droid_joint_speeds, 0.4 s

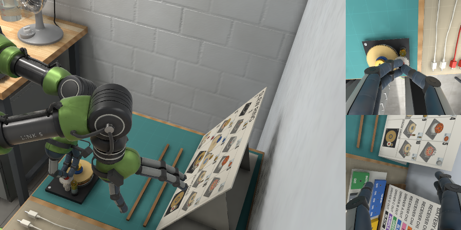R joints -17 20 88 0 -109 0, 639 -48 227, 59 19 -78, 75 23 62, 126, tips 0 -75 146, 12 74 147, -12 74 147. L joints -16 -8 97 40 -89 90, 381 64 81, 0 0 -100, -26 -97 0, 0, tips 0 4 143, 12 -9 146, -12 -8 146. Torso joints 831. Camera 736 -551 854, -11 77 -62, 97 23 11

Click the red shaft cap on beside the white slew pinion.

[0.00, 0.00, 0.00, 0.00, 0.00, 0.00, 0.00, 0.000, 0.000, 0.000, 0.000, 0.000, 0.000, 0.000, 0.000, 0.000, 0.00, 0.00, 0.00, 0.00, 0.00, 0.00, 0.87, 0.000, 0.045, 0.014, 0.000, -0.029, 0.009, 0.000, -0.033, 0.008, 0.000]
